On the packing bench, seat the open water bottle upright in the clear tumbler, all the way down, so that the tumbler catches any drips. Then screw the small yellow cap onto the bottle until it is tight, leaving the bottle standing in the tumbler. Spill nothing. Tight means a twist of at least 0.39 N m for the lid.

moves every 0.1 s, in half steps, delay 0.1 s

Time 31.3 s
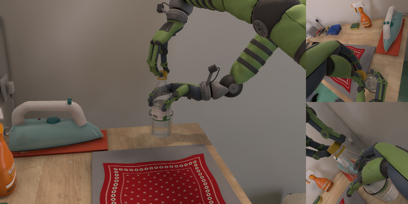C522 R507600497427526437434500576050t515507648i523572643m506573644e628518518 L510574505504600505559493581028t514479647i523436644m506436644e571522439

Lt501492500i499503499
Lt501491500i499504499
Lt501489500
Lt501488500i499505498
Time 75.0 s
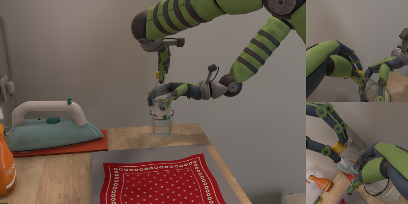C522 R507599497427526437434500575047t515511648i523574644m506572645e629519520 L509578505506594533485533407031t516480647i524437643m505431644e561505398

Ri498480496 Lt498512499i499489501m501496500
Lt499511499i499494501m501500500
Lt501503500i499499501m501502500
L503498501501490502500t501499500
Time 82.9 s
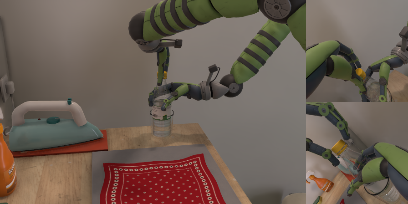C522 R507600497427526437435499576048t515509647i523572643m506571645e629519520 L509578505507594533482534408047t515490646i523429644m506428643e560507398

hold
hold
L501496502
L499494503
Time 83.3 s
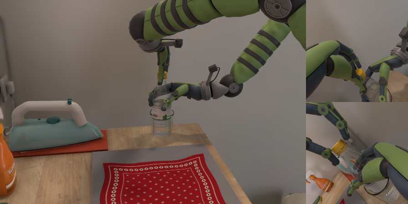C522 R507600497427526437435499576048t515509647i523572643m506571645e629519520 L509578505507594533482534408046t515489646i523429644m507429643e560506398

L499494503
hold
hold
hold
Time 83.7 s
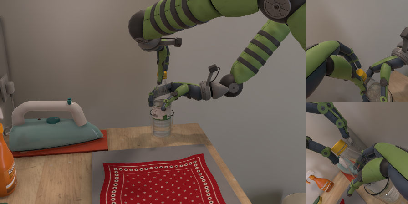C522 R507600497427526437435499576048t515509647i523572643m506571645e629519520 L509577505507594533482534408046t515489646i523429644m507429643e560507398

Rt503517501i498482496 Lt502483500i502508501
Lt504470501i501516495
Lt504469500i500516495
Lt504469498i498515495
Lt504469497i497515495
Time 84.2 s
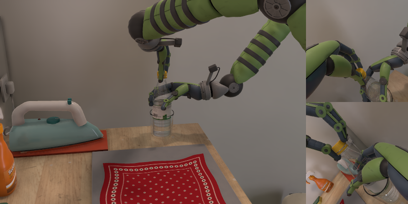C522 R508600498427526437435499576047t516509647i523572643m506571645e629519520 L509578505507594533482533407029t517475648i526433644m507429643e560507398

Lt504469497i497515495
Lt504469496
Lt504469495
Lt504469495
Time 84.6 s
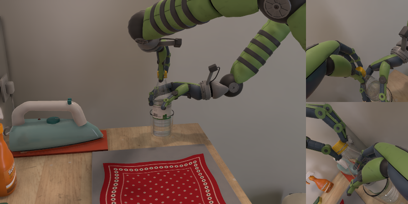C522 R508599498427525437435500576047t516509647i523572643m506571645e629519520 L509578505507594532482533407026t518470648i527430644m507428643e560507398

hold
hold
Lm500508502
hold
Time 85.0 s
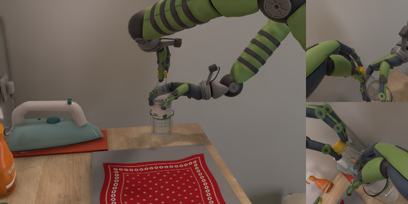C522 R508599498427525437435500576047t516510647i523573643m506571645e629519521 L509578505507594532482533407026t518469648i528430644m507427644e560507398

hold
Lm500504500
hold
hold
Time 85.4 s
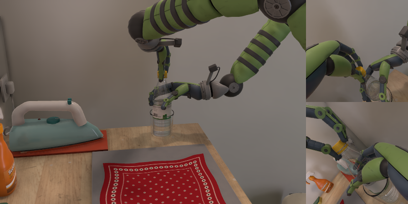C522 R508599498427525437435500576047t516510647i523573643m506571645e629519521 L509578505507594532482533407025t518470648i528430644m507430647e560507398

hold
Rt500517501
hold
hold
R503498501500500500500
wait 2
